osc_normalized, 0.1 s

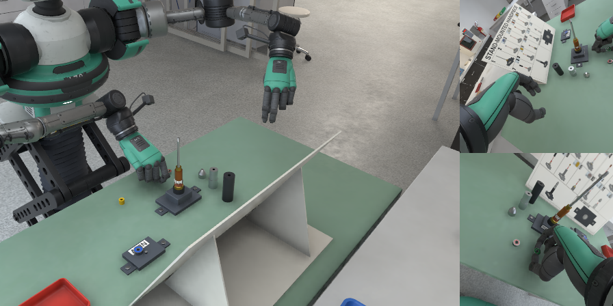R 404 20 4, 3 10 -99, 100 0 3, 4, tips 18 33 107, 19 59 109, 7 45 63, -10 43 56, -22 42 51. L 565 264 174, 1 -1 -100, -58 82 -1, 36, tips 15 -21 125, 23 -72 126, 6 -72 125, -10 -40 66, -21 -39 59. Base. Camera 1066 -528 656, -51 66 -55, 76 64 6

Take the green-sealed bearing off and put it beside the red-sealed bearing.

[-0.004, 0.001, -0.010, -0.001, 0.002, 0.014, 0.98, 0.000, -0.013, 0.006, 0.000, 0.025, 0.013, 0.000, 0.000, 0.000, 0.000, 0.000, 0.000, 0.000, 0.000, 0.000, 0.000, 0.000, 0.000, 0.000, 0.000, 0.000, 0.23, 0.000, 0.000, 0.000, 0.000, 0.000, 0.000, 0.000, 0.000, 0.000, 0.000, 0.000, 0.000, 0.000, 0.000, 0.000, 0.000, 0.000, 0.000]
